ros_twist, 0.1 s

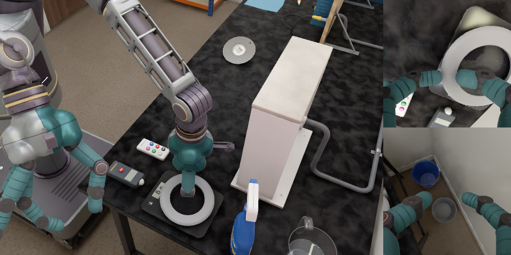R 747 -397 307, 53 -34 -77, -45 -89 8, 56, tips 0 -44 232, 37 164 207, 0 40 234, -37 164 207. L 848 -53 61, -4 5 -100, 42 -91 -6, 22, tips 0 30 209, 37 -125 232, 0 -21 210, -37 -126 231. Camera 1128 -597 973, -30 60 -74, 88 47 2

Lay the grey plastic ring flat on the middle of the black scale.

right_twist: {linear: {x: 0.000, y: 0.000, z: 0.000}, angular: {x: 0.00, y: 0.00, z: 0.00}}
right_gripper: {position: 0.056}
right_thumb: {thumb_x: 0.000, thumb_y: 0.000, thumb_z: 0.000}
right_index: {index_x: 0.000, index_y: 0.000, index_z: 0.000}
right_middle: {middle_x: 0.000, middle_y: 0.000, middle_z: 0.000}
right_ring: {ring_x: 0.000, ring_y: 0.000, ring_z: 0.000}
left_twist: {linear: {x: 0.009, y: -0.018, z: -0.054}, angular: {x: 0.00, y: 0.00, z: 0.00}}
left_gripper: {position: 0.007}
left_thumb: {thumb_x: 0.000, thumb_y: 0.000, thumb_z: 0.000}
left_index: {index_x: 0.000, index_y: 0.000, index_z: 0.000}
left_middle: {middle_x: 0.000, middle_y: 0.000, middle_z: 0.000}
left_ring: {ring_x: 0.000, ring_y: 0.000, ring_z: 0.000}
